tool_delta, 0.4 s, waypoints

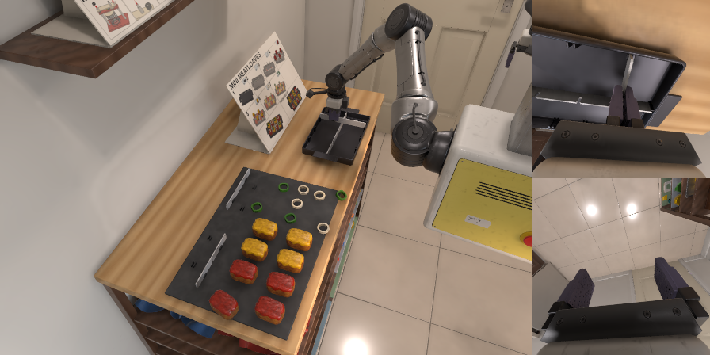R 801 692 1139, 0 100 0, -88 0 47, 94. L 220 947 1244, 0 100 1, 40 0 92, 2. Base. Camera 992, -3 72 70, 100 5 0

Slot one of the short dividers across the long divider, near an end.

R500500500 L500499511500500500498 B500500500
